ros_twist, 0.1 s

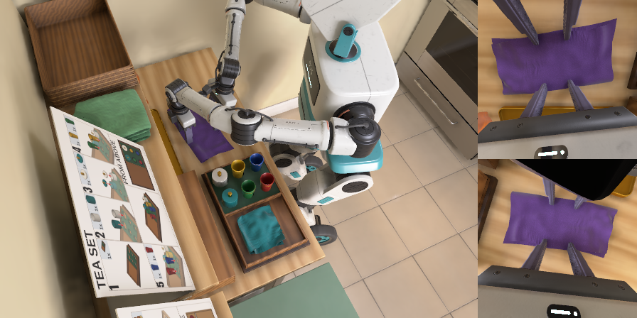R 451 -80 18, 26 15 -95, 48 -88 -1, 54. L 557 -27 14, 0 0 -100, -48 88 0, 54. Base. Camera 437 776 1230, -5 -49 -87, -100 7 3

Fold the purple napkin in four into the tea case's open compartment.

right_twist: {linear: {x: 0.000, y: 0.000, z: -0.015}, angular: {x: 0.00, y: 0.00, z: 0.00}}
right_gripper: {position: 0.054}
left_twist: {linear: {x: 0.000, y: 0.000, z: -0.010}, angular: {x: 0.00, y: 0.00, z: 0.00}}
left_gripper: {position: 0.054}
cmd_vel: {linear: {x: 0.000, y: 0.000}, angular: {z: 0.00}}
